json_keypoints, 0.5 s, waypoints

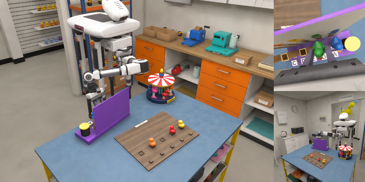R 507 -440 1021, 37 5 -93, 8 -100 -2, 36. Base. Camera 1500 -1070 1846, -61 60 -52, 70 72 0
{"arm": {"points": [462.6, -446.2, 1132.6, 504.8, -412.4, 1021.8, 509.5, -468.2, 1020.8]}, "base": [0.0, 0.0, 0.000]}

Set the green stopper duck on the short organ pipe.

{"arm": {"points": [462.7, -445.9, 1115.3, 505.0, -415.1, 1004.4, 509.1, -465.0, 1003.4]}, "base": [0.0, -0.1, 0.000]}
